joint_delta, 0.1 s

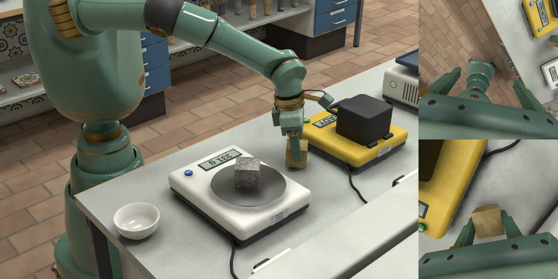R joints -66 146 34 64 139 -56 33, 619 -371 42, 17 0 -98, -6 -100 -1, 50. L joints 128 1 -95 66 163 -123 108, 475 -25 343, 0 0 -100, 0 -100 0, 110. Torso joints 332. Camera 569 -1511 745, -12 85 -51, 99 12 -3

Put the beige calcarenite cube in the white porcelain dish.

R516486522510487467519490 L502500500499502499501500 T499
